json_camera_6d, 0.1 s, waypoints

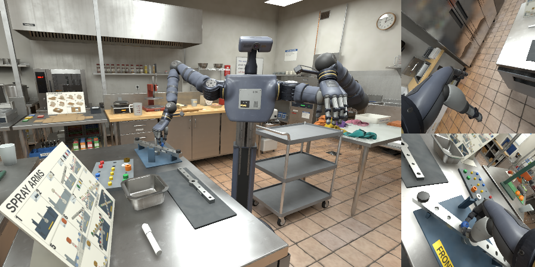R -230 53 1306, -1 97 26, -55 21 -81, 5, tips 15 33 124, 15 62 125, 6 45 63, -10 42 56, -22 42 51. L 445 -57 787, -1 97 26, 16 -26 95, 96, tips 15 12 123, 21 -106 124, 4 -106 125, -13 -107 122, -28 -104 102. Base. Camera 1392, 1 -97 -26
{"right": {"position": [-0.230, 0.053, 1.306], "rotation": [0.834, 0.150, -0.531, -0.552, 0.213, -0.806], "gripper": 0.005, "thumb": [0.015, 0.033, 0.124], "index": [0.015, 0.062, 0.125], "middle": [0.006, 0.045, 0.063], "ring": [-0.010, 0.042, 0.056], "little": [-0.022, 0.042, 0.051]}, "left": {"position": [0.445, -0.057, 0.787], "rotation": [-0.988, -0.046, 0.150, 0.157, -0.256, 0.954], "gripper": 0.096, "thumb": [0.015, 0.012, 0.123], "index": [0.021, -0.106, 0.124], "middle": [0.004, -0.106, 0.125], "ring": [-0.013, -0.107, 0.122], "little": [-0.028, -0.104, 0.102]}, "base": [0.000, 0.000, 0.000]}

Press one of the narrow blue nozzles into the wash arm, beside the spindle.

{"right": {"position": [-0.230, 0.063, 1.309], "rotation": [0.832, 0.149, -0.534, -0.555, 0.214, -0.804], "gripper": 0.000, "thumb": [0.017, 0.049, 0.119], "index": [0.017, 0.048, 0.120], "middle": [0.006, 0.044, 0.064], "ring": [-0.010, 0.042, 0.056], "little": [-0.021, 0.041, 0.052]}, "left": {"position": [0.444, -0.056, 0.787], "rotation": [-0.988, -0.046, 0.150, 0.157, -0.256, 0.954], "gripper": 0.096, "thumb": [0.015, 0.012, 0.123], "index": [0.021, -0.106, 0.124], "middle": [0.004, -0.106, 0.125], "ring": [-0.013, -0.107, 0.122], "little": [-0.028, -0.104, 0.102]}, "base": [0.000, 0.000, 0.001]}
